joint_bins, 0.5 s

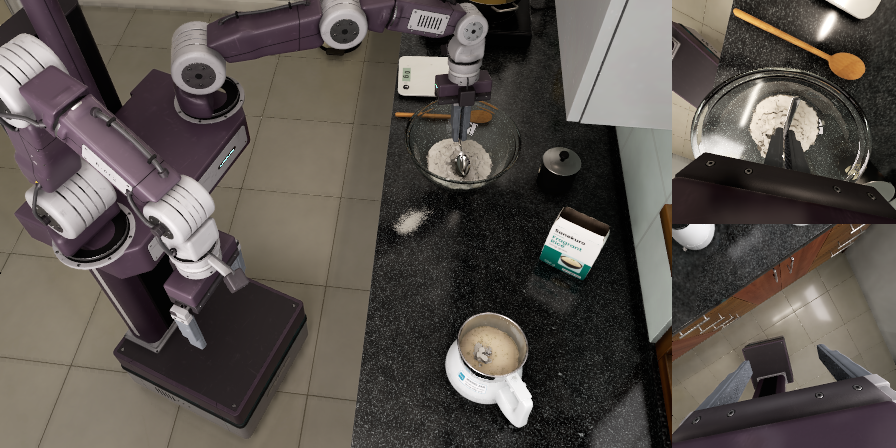R joints 8 6 113 0 61 -8, 358 -229 256, 0 0 -100, 0 -100 0, 110. L joints 34 72 37 13 72 84, 535 438 85, 12 -17 -98, 85 53 1, 6. Torso joints 658. Camera 758 -548 1135, -28 50 -82, 89 45 -4

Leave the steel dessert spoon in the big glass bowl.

128 128 128 128 128 128 255 130 138 128 129 119 124 0 128
